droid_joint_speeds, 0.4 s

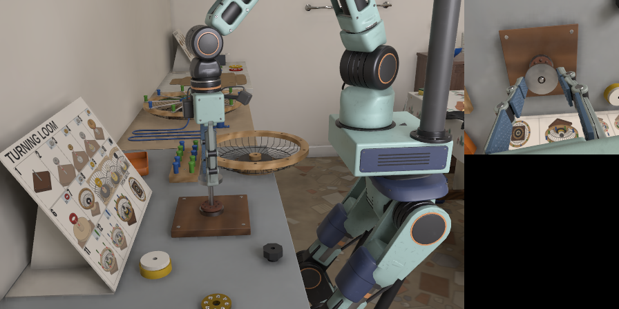R joints -37 23 -15 114 8 43 7, 427 177 118, 1 0 -100, -18 98 0, 54. Torso joints 333. Base. Camera 384 1102 487, -1 -94 -34, -100 2 -3

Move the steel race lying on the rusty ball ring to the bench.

[0.05, -0.09, -0.06, -0.11, -0.03, 0.19, 0.08, 0.66, 0.000, 0.000, 0.000, 0.000]
